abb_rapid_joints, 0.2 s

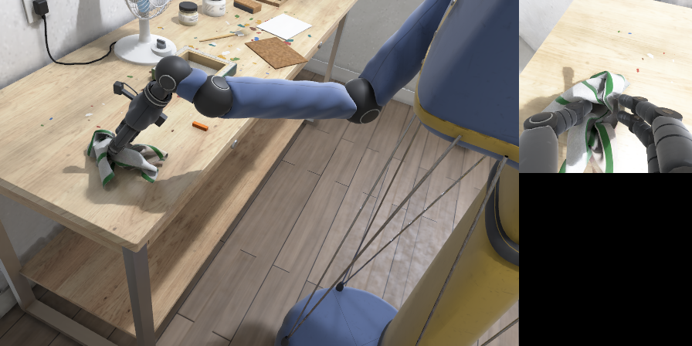R joints 19 -2 -49 92 36 -78 91, 777 185 906, 53 11 -84, 21 -98 1, 42, tips 0 -34 177, 15 30 179, -15 30 179. Torso joints 930. Camera 192 822 1603, 23 -70 -68, -90 -42 12
MoveAbsJ [19.4,-2.3,-48.6,91.6,35.9,-78.0,90.9], vmax, fine, tool0;
g_MoveTo 42.3;
Set_thumb [0.0,-34.3,177.2];
Set_index [15.2,30.5,178.6];
Set_middle [-15.2,30.5,178.9];
Set_torso [930.4];

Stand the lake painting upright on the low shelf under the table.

MoveAbsJ [19.7,-2.1,-49.0,92.0,36.3,-78.5,90.9], vmax, fine, tool0;
g_MoveTo 65.4;
Set_thumb [0.0,-44.8,176.7];
Set_index [15.2,43.4,178.5];
Set_middle [-15.2,43.2,178.7];
